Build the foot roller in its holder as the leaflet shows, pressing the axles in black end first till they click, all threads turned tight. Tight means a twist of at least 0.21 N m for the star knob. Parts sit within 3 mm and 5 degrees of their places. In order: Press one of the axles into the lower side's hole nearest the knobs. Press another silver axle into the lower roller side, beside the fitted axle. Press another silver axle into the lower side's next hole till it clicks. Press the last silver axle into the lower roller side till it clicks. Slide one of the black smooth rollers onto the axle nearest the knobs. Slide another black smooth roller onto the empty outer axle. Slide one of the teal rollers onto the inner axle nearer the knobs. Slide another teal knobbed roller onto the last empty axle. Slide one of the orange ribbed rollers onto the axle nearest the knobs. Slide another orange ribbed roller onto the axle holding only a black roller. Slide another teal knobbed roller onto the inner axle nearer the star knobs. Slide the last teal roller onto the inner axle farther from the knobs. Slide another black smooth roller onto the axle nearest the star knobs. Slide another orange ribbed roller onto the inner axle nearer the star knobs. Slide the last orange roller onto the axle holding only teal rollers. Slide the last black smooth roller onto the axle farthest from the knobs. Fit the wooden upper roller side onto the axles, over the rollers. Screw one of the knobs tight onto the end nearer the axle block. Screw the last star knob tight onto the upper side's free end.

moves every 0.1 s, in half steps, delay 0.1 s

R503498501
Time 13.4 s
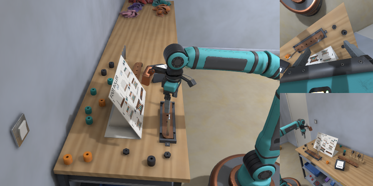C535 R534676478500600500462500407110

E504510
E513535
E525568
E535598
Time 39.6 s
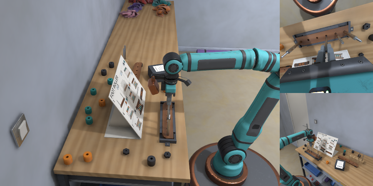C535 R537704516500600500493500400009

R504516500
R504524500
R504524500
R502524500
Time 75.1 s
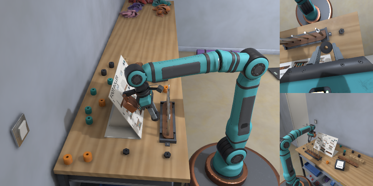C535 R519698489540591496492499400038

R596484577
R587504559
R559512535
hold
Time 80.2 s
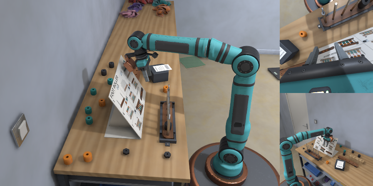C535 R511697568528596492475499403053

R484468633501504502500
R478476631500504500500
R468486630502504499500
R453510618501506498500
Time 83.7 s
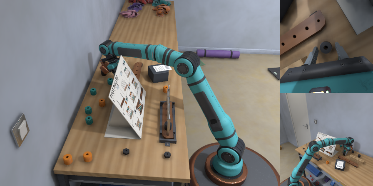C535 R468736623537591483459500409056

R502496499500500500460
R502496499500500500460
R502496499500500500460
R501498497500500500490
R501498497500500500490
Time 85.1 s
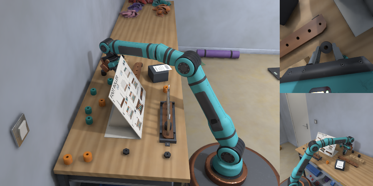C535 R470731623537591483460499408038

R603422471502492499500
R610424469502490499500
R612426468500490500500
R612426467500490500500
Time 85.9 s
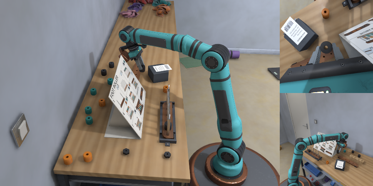C535 R505706613538592488470500405038

R600436436500490500500
R594440423500488500500
R587448410500488500500
R577456398500488500500
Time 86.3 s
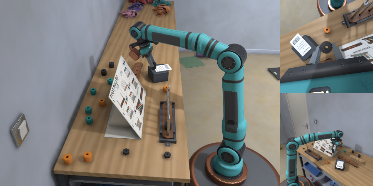C535 R522696602539591490476500403038

R566464388500490500500
R554472380500490500500
R542482373500490500500
R531490370500490500500
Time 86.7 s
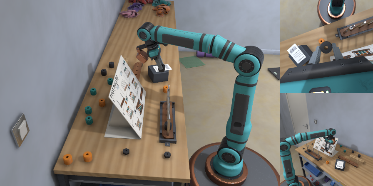C535 R532691583540592493483500401038

R525494368498490500500
R523496367498492500500
R520498366498492500500
R519502371498492500500
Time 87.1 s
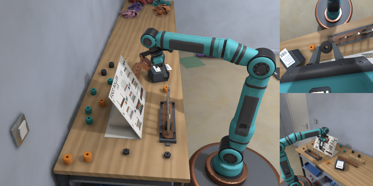C535 R537690561540591496489500401038

R515524394498494500500
R511542421498496500500
R506540455
hold
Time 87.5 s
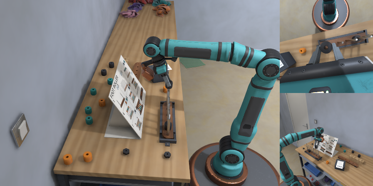C535 R539694544541591497493500400038

hold
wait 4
R502500500
hold
hold
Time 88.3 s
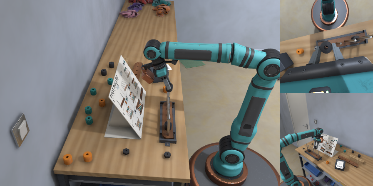C535 R539696543541591497493500400038

hold
R502502500
R502510500
R502518500
R502530500
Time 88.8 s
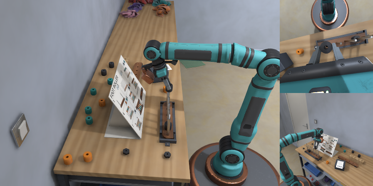C535 R539697543541591497493500400038

R502554500
R502580500
R502600500
R502606500
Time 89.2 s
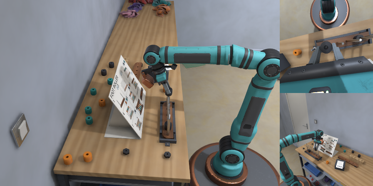C535 R539705543541591497493500400038

R502606500
R502602500
R502578500
R502548500
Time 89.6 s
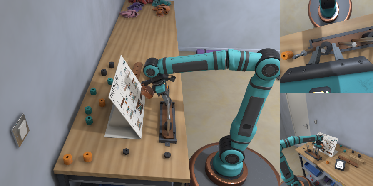C535 R539724543541591497493500400038

R502520500
hold
hold
hold
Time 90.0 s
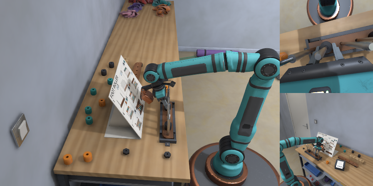C535 R539730543541591497493500400038

R502500500500498500510
R502500500500498500506
hold
hold
R502480498
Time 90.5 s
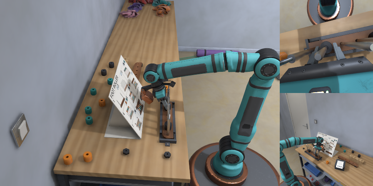C535 R539730543541591497493500400044

R502446500
R502408500
R502380500
R502366502
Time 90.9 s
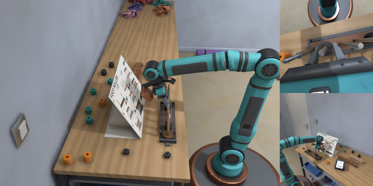C535 R539723543541591497493500400044

R500360506
R494368524500506500500
R485386551500514500500
R476416584500524498500
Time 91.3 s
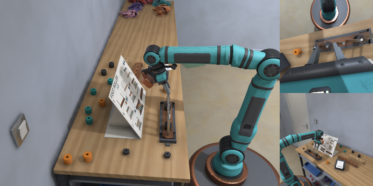C535 R539701544540592497493500400044

R468450608500530498500
R462478624500532498503
R458492630500534500500
R457498633502534500504
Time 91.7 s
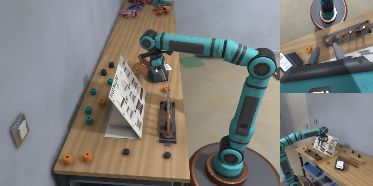C535 R533690560539591490478499403044

R454502632502534499500
R447508628502534499500
R438514621502536499500
R426522613502538499500
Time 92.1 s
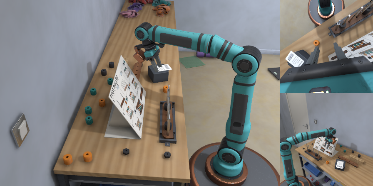C535 R525690582537591483458499409048

R416528603500538500500
R406536591500540500503
R397542580500540500500
R390550564500540500500
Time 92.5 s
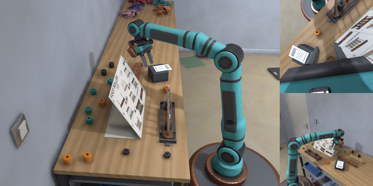C535 R512695600532591475439500421051

R384554553500538500500
R381558541500538500500
R378560529500536500500
R377562524502534501503
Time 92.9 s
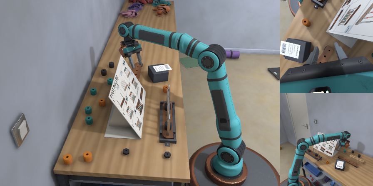C535 R492704610526591468423500437051

R377562519502534501500
R377562519502534501504
R375564519500534500500
R380562518500532500505
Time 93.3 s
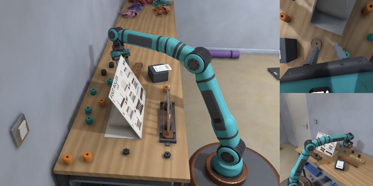C535 R471715614519591464412500453051

R389558515499530502500
R416542511499524502500
R451522506
hold
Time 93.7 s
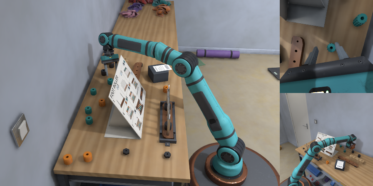C535 R452725617513591461405500469056

hold
R501498498
hold
hold
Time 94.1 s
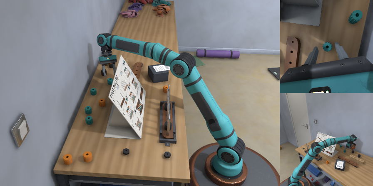C535 R450726618511591460404500472056

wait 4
R501496496
hold
hold
R501522498502502501500
R500546500
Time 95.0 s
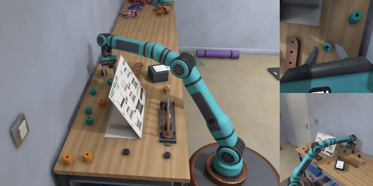C535 R450726617511591460404500472056

R500556500
R500546500
R502528499
R502514499
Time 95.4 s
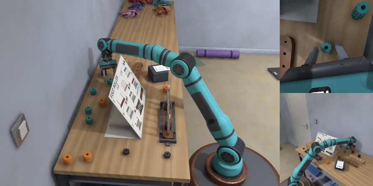C535 R449735618511591461404500473056

hold
hold
hold
R501496498500500500460
R501496498500500500460
